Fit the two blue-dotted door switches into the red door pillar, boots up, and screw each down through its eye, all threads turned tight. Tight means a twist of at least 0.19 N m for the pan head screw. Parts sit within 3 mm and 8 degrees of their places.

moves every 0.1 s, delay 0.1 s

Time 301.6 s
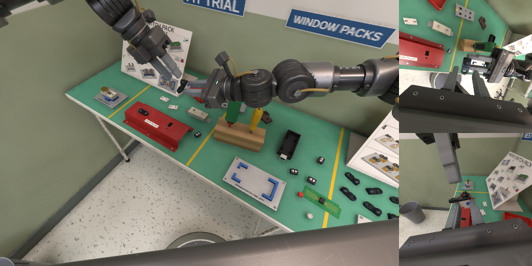C553 R489590360416533543539480590021e610555325 L481579359554584496575450456033e402525315 E494553

hold
hold
L503504500500500501500
L507508500
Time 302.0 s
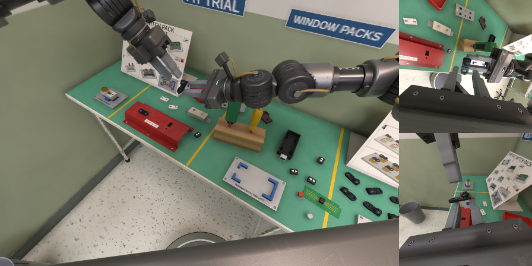C553 R489590360416533543539480590021e610555325 L481579359554584496575450456033e402525315 E494553

L510512500500500502500
L510513500
L509512500500500501500
L507510499
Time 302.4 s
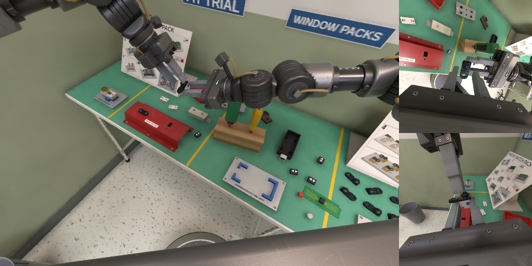C553 R489590360416533543539480590021e610555325 L485584359552585496576452457033e405527316 E494553

L505508499
L504506499
L502504500
hold
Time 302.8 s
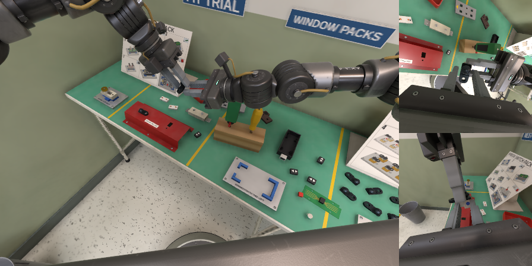C553 R489590360416533543539480590021e610555325 L487587359552585496576452457033e407529317 E494553

hold
L500499500500500500479
hold
hold
hold
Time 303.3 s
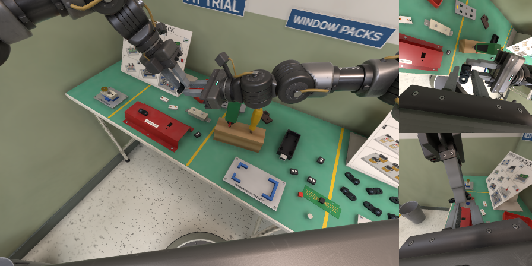C553 R489590360416533543539480590021e610555325 L487587359552585496576452457023e407530317 E494553

hold
hold
R499500500500500499514
hold
hold
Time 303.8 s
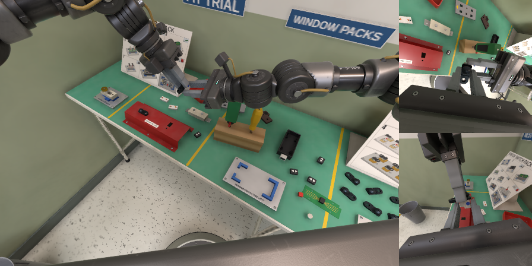C553 R489590360416534543539480590033e610555325 L487587359552585496576452457021e407530317 E494553

hold
R505498498 L498498500
R513494493 L495493500
R522490488501498497500 L493490499500501502500
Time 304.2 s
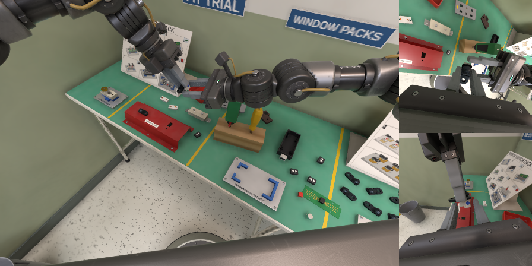C553 R490590359417534543539480590035e610555325 L487586359552585496576452457021e407530317 E494553

R527486483502494492500e522471485 L494490497501501506500
R530481478503489485500 L494501495501502510500e513482499
R531476474504484478500 L493517496502503515500
R531471472504481473500 L490536499502504517500
